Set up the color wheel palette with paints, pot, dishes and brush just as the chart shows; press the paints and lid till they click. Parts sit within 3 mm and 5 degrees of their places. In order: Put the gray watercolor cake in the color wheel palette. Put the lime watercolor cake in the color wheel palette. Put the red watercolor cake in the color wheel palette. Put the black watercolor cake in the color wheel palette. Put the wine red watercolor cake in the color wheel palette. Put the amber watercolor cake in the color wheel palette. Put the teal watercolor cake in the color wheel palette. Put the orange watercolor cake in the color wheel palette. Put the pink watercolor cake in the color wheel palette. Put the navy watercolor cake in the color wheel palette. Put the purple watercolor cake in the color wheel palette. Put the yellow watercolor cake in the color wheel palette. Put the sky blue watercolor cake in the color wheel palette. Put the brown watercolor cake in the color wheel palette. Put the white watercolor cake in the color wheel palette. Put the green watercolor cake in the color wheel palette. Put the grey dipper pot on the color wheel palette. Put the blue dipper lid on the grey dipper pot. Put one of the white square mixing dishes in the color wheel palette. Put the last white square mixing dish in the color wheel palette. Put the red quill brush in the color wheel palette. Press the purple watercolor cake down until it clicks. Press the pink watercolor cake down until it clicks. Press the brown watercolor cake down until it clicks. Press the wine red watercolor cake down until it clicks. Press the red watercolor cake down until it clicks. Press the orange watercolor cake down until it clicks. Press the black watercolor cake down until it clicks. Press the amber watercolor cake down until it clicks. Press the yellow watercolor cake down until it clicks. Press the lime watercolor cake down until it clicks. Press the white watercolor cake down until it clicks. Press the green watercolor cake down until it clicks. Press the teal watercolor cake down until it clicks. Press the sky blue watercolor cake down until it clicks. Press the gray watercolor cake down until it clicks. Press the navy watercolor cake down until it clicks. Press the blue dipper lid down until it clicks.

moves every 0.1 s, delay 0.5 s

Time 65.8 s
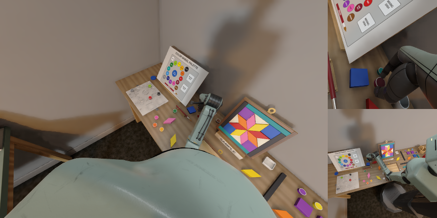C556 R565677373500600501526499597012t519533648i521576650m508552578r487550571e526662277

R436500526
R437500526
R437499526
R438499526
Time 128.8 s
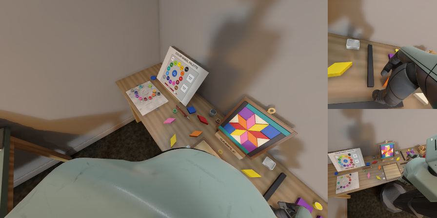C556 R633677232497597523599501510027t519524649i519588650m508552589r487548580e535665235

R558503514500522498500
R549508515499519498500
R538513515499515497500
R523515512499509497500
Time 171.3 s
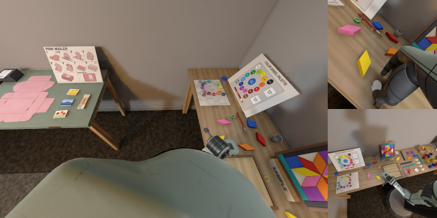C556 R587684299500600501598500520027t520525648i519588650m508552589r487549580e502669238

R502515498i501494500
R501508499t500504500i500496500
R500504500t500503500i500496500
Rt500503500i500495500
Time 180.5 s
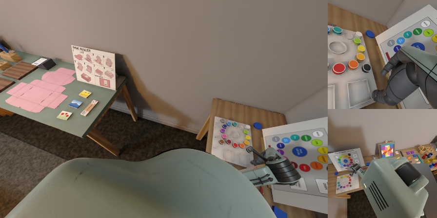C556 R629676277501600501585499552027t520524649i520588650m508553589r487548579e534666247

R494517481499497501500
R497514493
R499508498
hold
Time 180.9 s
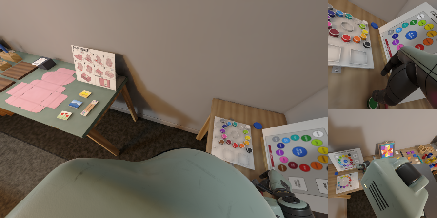C556 R621679254501600501577498564027t520524649i520588650m508552589r487548579e528667241

hold
hold
R501508500t500502500i500498500
R501516500t500505500i500495500
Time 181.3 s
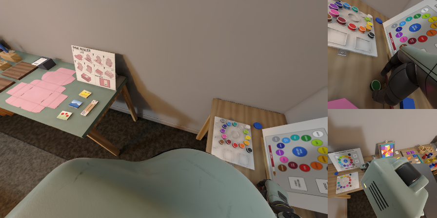C556 R620684249500600500575499566027t520524649i520588650m508552589r487548579e526668240

R500515500i500495500
R500509500t500504500i501494500
Rt500504500i501494500
R500501500t500504500i501494500
Rt499504500i500494500
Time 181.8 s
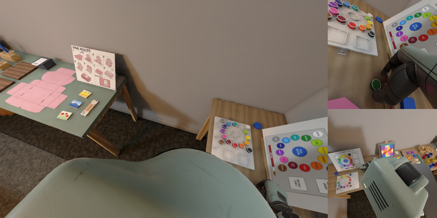C556 R620687248500600500575500566026t520525649i520587650m508552589r487548579e525668240

R499501500t499504500i500494500
Rt499500500i500498500
Rt501505499i501493498m500500499r500500499
R500500500t502511497i502487496m500500496r500500496
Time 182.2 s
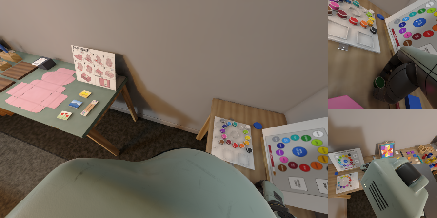C556 R620690248500600500575500566017t520530649i521581650m508552590r487548579e524668240

R500492500t502516496i502484495
R500483502m500500496r500500496
R502475511t501516496i502485496m500500496r500500497
R505472523m500500496r500500497
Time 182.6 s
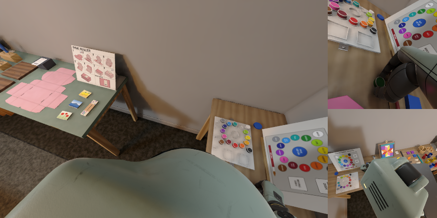C556 R620690248501600500575499566015t519532649i520579651m508552590r487548579e523668240

R508477540m500500496r500501497
R510485553m500500496r500501497
R512492562
R513497566m500500497r500501497
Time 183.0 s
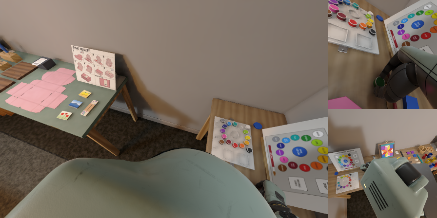C556 R620686249500600500575500566012t520533649i521576650m508553585r487548575e526668240

R513499567501500500500m500500497r500501497
R513500567
R513500567m500501498r500501498
R513500567
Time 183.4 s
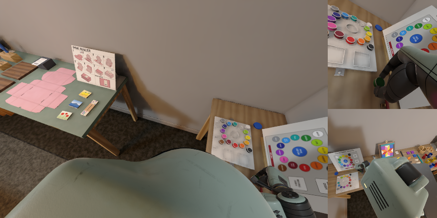C556 R624677268500600499575500566012t519533649i521577650m508553580r487549571e533666245

R513500567
R513502566
R512507559
R510512550
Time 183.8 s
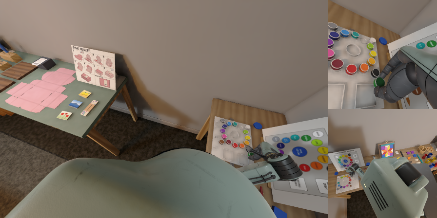C556 R629676294499600499575501566012t519533649i521577650m508553577r487550568e540664252

R507517535
R504520520
R502517508
R501511501
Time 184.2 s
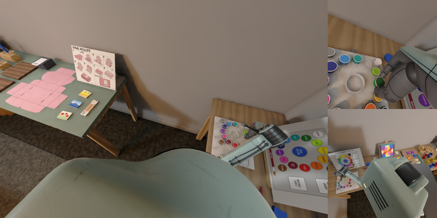C556 R635677323499600499575501566013t519533649i521577650m508554576r487551567e549659265

hold
R500502499
hold
hold
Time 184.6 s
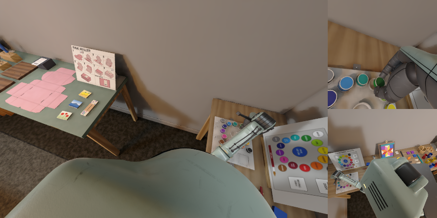C556 R638684340499600499575501566013t519533649i521577650m508554576r487551567e551655272

hold
hold
R500499499
hold
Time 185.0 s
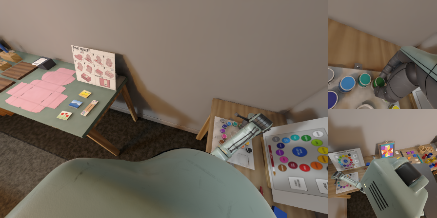C556 R638686340500600500575500566013t519533649i521577650m508554576r487551567e551656272

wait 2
R500503500t501508498i501492498
R500506500t500499500i500499500
Ri500501500
hold
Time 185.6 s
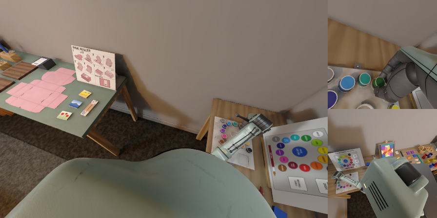C556 R639686340500600500575500566013t519533649i521577650m508554576r487551567e551656272

Rt500499500i500501500
R500499500i500501500
R500495500t500495500i499505500m500500501r500500501
R500488500t500495500i499507499m500501504r500498506
R500481500t500496500i499505500m500500506
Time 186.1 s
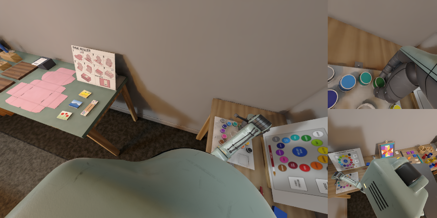C556 R639688340500600500575500566015t519532649i520578651m508554576r487551567e550656271

R500477500t501500500i500502500m500499509r500499506
R500477500t500501500r500499507
R500480500m500501504r500499506
R500489500m500500503
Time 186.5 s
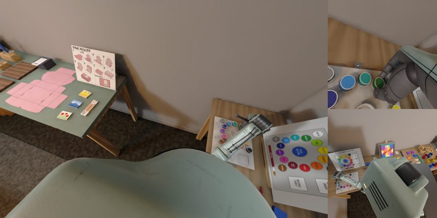C556 R638686340500600500575500566020t519529649i520581651m508554577r487551568e550656271

Rr500500502
hold
R500500500m500500502
hold
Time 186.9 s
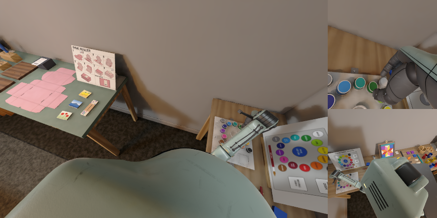C556 R639676340500600500575500566023t519527649i520585650m508553586r487548578e553654273

Rt500496501i500506501m499500506
Rt500484502i502517502m498506527
Rt500471501i505530501m497533552
Rt501467498i509531498m500560552
Rt500474497i505520497m502560532
Ri506510497m502541510
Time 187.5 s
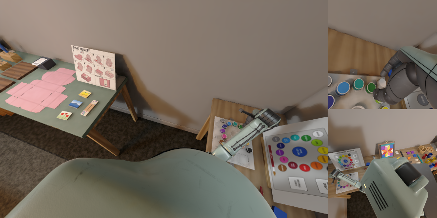C556 R639675340500600500575500566023t519527649i520585650m508553589r487548580e554653273

Rt500494499m501521501
hold
hold
R499500492t500502500i500502499m500498499
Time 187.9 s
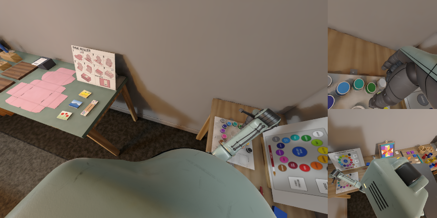C556 R639675340500600500575500566091t520496649i527618651m506595646r487548580e554653273

R497500483t500505501i500498499m500494500
R496500472499500499500t500508501i500496499m500491500
R495499462t500510501i501493499m500490500
R493500451499501500500t500511500i501492499m500489500
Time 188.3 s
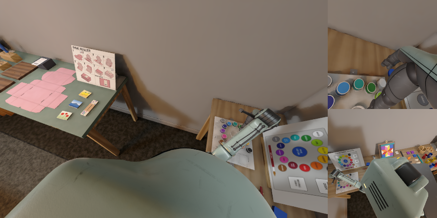C556 R639675340500600500575500566115t519487647i530620651m508625650r487548580e554653273

R491501443499501500500t500511500i500490500m500489500
R490501439498501499500t500510500i500490500m500489500
R490501438t500511500i500489500m500489500
R490501437497501499500t500506500i500501500m501500500
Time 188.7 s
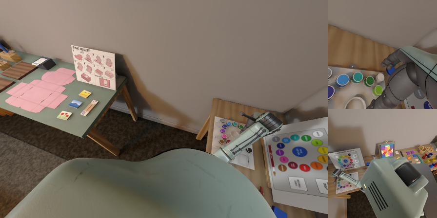C556 R638675333501600500575500566108t520492648i530617651m508620650r487548580e551656270

R490501437t500504500i500499500m500498500r500500499
R490501437497501500500t500499500i500498500m500498500r500500501
R491502437497501499500t500502500i500496500m500495500r500500501
R491502437497501499500t500504500i500496500m500495500r500500501
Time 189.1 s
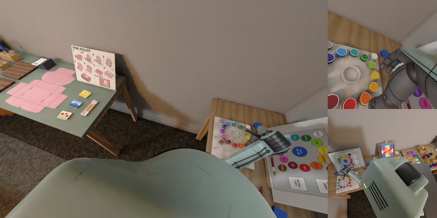C556 R634675309503600499576499565082t520505649i531605650m508606650r487548580e544662258

R491501437496501499500t500505500i500499500m500498500r500500499
R493501436496500498500t500511499i500495499m500496499r500500496
R496501436496500498500t500501500i500498500m500499500r500500499
R500502437496501498500t500504500i500497500m500497500
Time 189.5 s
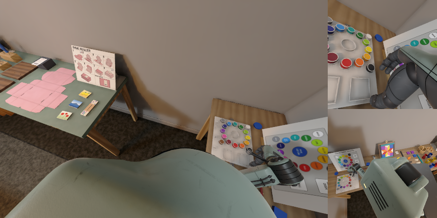C556 R629675278505600496577499564070t520511649i531600650m508601650r487548580e534666246

R506501437495502498500t500496500i500501500m500501500r500500502
R515501439495502498500i500501500m500501500
R523501441495503498500
R530501444496504498500
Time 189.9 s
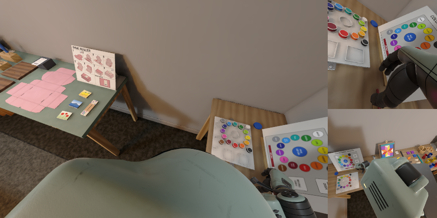C556 R625676250509599492577499564058t520519648i531596650m508596649r487548578e530667240

R535500447496504498500
R537500451496505498500
R537500456497506498500
R533500464497505498500
